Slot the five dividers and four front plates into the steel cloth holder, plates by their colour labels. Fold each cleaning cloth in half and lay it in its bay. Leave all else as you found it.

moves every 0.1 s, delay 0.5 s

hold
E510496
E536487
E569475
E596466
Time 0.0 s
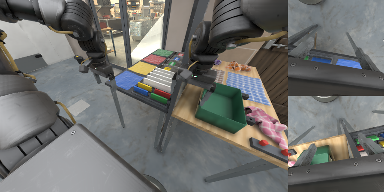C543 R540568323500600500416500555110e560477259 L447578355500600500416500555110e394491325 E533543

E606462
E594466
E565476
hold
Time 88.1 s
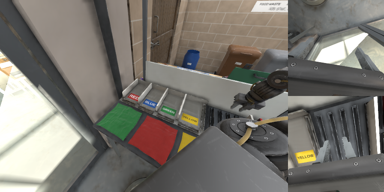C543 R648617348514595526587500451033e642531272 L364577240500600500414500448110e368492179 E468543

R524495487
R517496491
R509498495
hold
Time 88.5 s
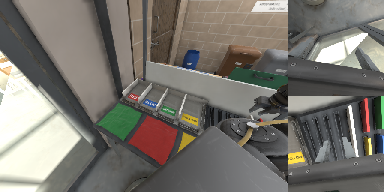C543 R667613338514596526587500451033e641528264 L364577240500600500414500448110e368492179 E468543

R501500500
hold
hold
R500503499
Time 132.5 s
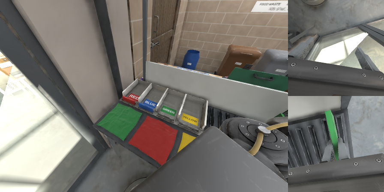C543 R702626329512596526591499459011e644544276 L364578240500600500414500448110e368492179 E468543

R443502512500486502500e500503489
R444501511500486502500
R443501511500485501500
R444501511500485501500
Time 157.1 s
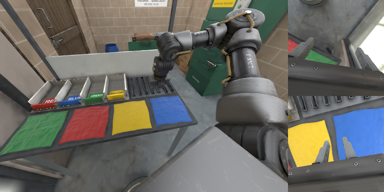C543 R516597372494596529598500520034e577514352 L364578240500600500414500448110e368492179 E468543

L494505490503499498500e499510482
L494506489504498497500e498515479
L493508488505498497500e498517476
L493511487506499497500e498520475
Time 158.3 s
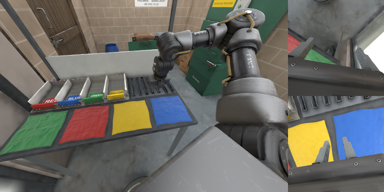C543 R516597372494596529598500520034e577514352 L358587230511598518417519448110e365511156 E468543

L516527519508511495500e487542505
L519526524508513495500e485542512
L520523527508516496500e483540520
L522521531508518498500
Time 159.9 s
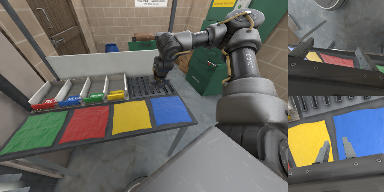C543 R516597372494595529598500520034e577514352 L386619266544587521416532543110e344557191 E468543

L492494507499515513500e505469528
L490493505499513513500e507470524
L488492505499511512500e508471520
L487492503498510511500e508473517
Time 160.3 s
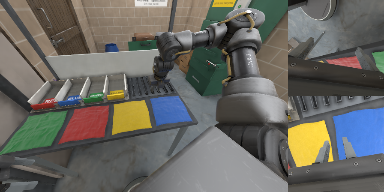C543 R516597372494595529598500520034e577513352 L388618272534593511427519566110e344546207 E468543

L487492502498509510500e508475514
L487492501498507509500e508479512
L489493501499505508500e507482509
L491494501499504506500e506486507
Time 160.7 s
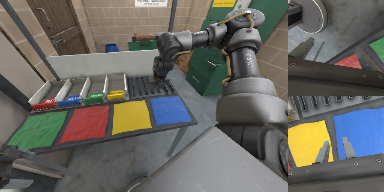C543 R516597372494596529598500520034e577514352 L384615275518598505439507579110e346533217 E468543

L493495500499503504500e505489505
L495496500499502503500
hold
hold
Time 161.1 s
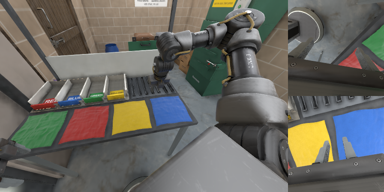C543 R516597372494596529598500520034e577514352 L378612275505600501448501585110e350524222 E468543

L501500500
R498501500 L504501502500502500500
R496502500 L508501504501505501496
R494504501 L513502507501508502500
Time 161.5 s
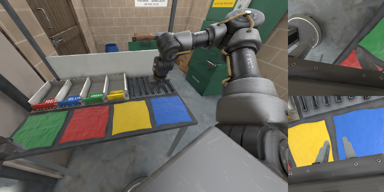C543 R516597372494596529598500520034e577514352 L376610276500600500451500587110e351521224 E468543

R491505502500500500503 L517502510501510502492
R489507503 L523503513501513502500
R487508503501500500500 L527503516501515503496
R485509502 L529504517502517503500
R485509502 L530504518502518503496e518494533
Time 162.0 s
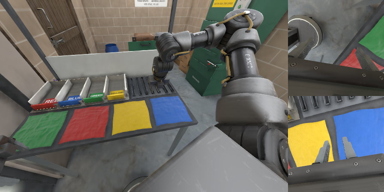C543 R515598372494596529598500520034e576514353 L378610277499600501455499589110e352521227 E468543

R485509502 L531504518502518503500
R485509502501501501503 L531503518502517504496
R485509503 L531503518502518503500
R485509503 L530504518501518503495
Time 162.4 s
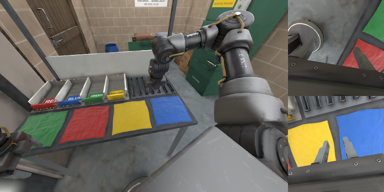C543 R510601373495595530598499520037e569515355 L388612282495600503474496596098e357520239 E468543

R485509502 L530504517501517503500
R485509502501500500500 L531504517502517503497
R486508503 L530503517502517503500
R485508502501500500504 L530503518502518504495e527498526
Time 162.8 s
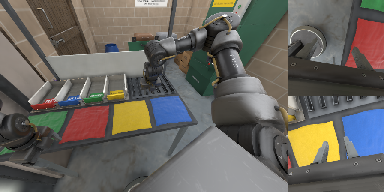C543 R503605374494595531598500519040e562517357 L402613290491599507500493600090e366518253 E468543

R485509502 L531503518502518504500e530499526
R485509503501500501505 L530504518502517503496e529500523
R485509503 L531504518502518503500
R485509502 L531504517502518503496
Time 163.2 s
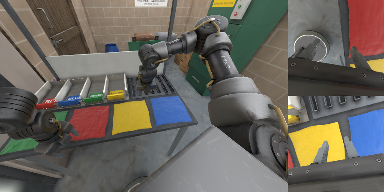C543 R497609375494595531598500519040e555519358 L415615297489599512526492596082e376519266 E468543

R485509502 L531503518502518503500
R485509502 L530503517502517503496
R485508503501500500500 L531503517502517503500
R485509502501501500504e482503499 L532503518502518503495
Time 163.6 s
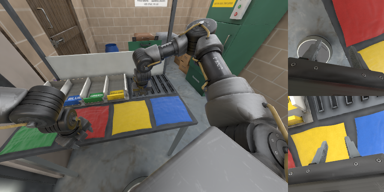C543 R490613377494594532598500519045e548522359 L427617305488598517550491586073e389518276 E468543

R485509502 L531503518502517503500
R486509502501500500505 L530504517502517504497
R486511501 L531504517502518504500e530502511
R488513501 L532504518502518503495e529502509
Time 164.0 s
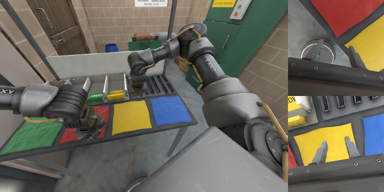C543 R484617378494594533598500519045e541525360 L441618313488597523572492569065e401520283 E468543

R489513501 L532503518502518503500
R490514500 L531504517502517503500
R491515499 L531510515501514502500
R493515498 L528518512501510502500e523521510
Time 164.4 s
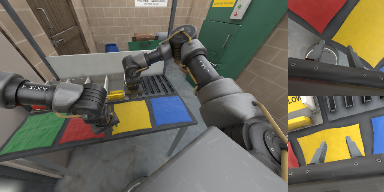C543 R478621379494594534598500518050e534527360 L454620320490595528587495548057e413522289 E468543

R494513498 L524522508501506501500e517529510
R495511499 L518522504501502500497e514528508
R497508499 L512517502500500500497
R498505499 L508512501500500500497
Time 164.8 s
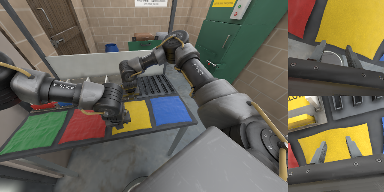C543 R473626379494594534598500518050e529531360 L468622328493594533597499525052e424524292 E468543

L504506500
hold
hold
hold
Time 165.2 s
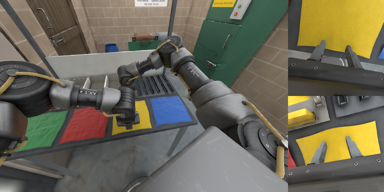C543 R471632378494594534598500518050e526535360 L477631330494594533598500518052e431535295 E468543

hold
hold
R500503500 L500502500
R499506500 L500506500e497510501
R499507500 L500508500e496516502
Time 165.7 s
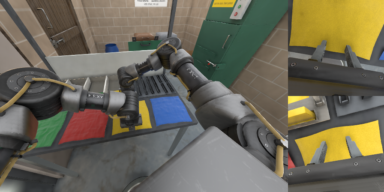C543 R470633378494594534598500518050e526536360 L479633331494594533598500518049e432537296 E468543

R500507500 L499507500e495513501
R500507500 L499506500501500500500e498509501
R500507500 L500507500
R500506500 L500507500
R500507499 L500507500
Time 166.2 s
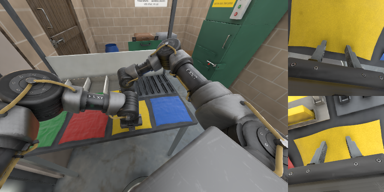C543 R470635378494594534598500518050e525537360 L479635331494594533598500517049e431540296 E468543

R500504500 L500504500
hold
hold
hold
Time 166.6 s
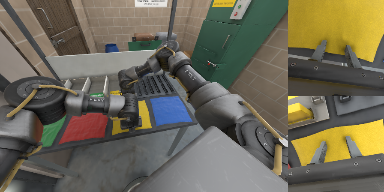C543 R470638379494594534598500518050e525539360 L478638331494594534598500518049e431544296 E468543

R500501500500500500495 L500501500500500500496
hold
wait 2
R499501500500500500496 L499501500500500500496
hold
